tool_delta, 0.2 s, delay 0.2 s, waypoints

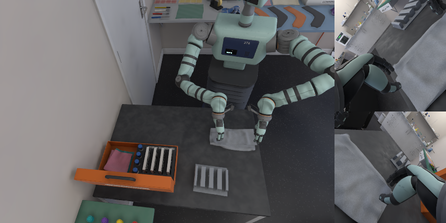R 211 959 524, 0 100 -2, -4 -2 -100, 32, tips 13 17 104, 18 62 105, 3 61 105. L 406 961 505, -1 100 -2, 20 2 98, 31, tips 13 -17 104, 18 -61 106, 4 -62 105. Base. Camera 1010, -6 80 59, 100 8 0

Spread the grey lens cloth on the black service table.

R498501510500500500501t500500500i500500500m500499500 L500501509500500502499t500500500i500500500m500500500
